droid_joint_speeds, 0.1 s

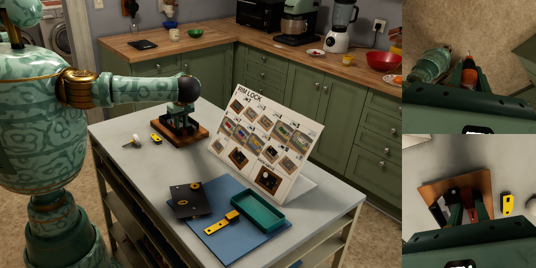R joints 91 61 -105 99 -119 85 -46, 455 -353 58, 0 0 -100, -86 51 0, 28. L joints -23 104 35 92 143 -117 144, 402 515 274, 0 -1 -100, 100 8 0, 28. Torso joints 388. Base. Camera -669 -955 797, 78 35 -52, 41 -91 0

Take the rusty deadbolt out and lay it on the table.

[-0.03, 0.00, 0.00, 0.00, 0.00, -0.03, 0.01, 0.74, 0.01, 0.00, 0.00, 0.01, 0.00, -0.01, 0.01, 1.00, 0.000, 0.000, 0.000, 0.00]
